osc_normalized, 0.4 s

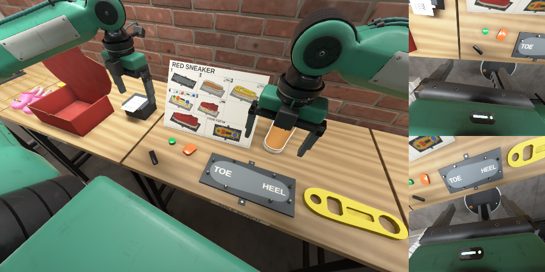R 424 21 281, 0 0 -100, 0 -100 0, 110. L 411 431 286, 0 0 -100, 0 -100 0, 110. Base. Camera 125 42 571, 60 32 -73, 48 -88 0

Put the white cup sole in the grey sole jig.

[0.000, -0.001, 0.000, 0.000, 0.000, 0.000, -1.00, -0.002, -0.003, 0.002, 0.000, 0.000, 0.000, -1.00, -0.010, 0.135, 0.169]
